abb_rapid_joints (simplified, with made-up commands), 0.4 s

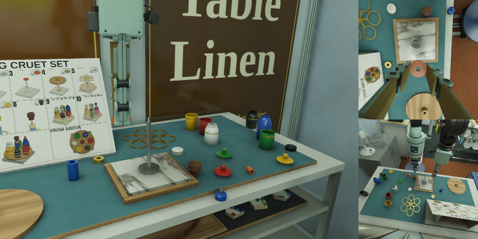R joints -21 35 98 1 47 -60, 766 280 197, 0 1 -100, -99 17 0, 43. Torso joints 161. Camera 174 451 381, 83 -45 -32, -47 -88 3
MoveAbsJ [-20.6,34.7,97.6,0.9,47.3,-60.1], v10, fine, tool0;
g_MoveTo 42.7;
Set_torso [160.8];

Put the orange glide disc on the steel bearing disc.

MoveAbsJ [-16.0,33.0,98.8,0.1,48.4,-64.2], v200, fine, tool0;
g_MoveTo 40.1;
